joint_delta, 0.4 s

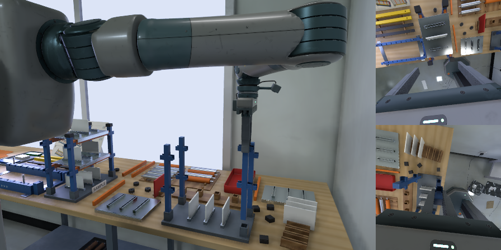R joints 114 85 -119 117 -91 84 123, 443 -516 1129, 0 0 -100, -100 2 0, 22. L joints -28 133 31 117 -58 71 -137, 496 341 1311, 0 0 -100, 0 -100 0, 128. Torso joints 896. Base. Camera -381 -621 1342, 92 35 -17, 35 -94 0

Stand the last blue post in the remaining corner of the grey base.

R486503495500489486498478 L501500500501500500501500 B500500500
